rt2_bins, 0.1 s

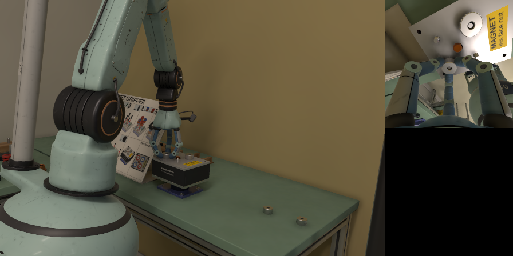R 338 130 121, 2 0 -100, -80 -60 -2, 23, tips 0 -18 146, 17 10 146, -18 10 147. Base. Camera -477 -728 472, 72 66 -22, 68 -73 5

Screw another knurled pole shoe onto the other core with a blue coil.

0 128 128 128 128 128 128 240 128 124 129 133 130 130 123 131 131 128 128 128
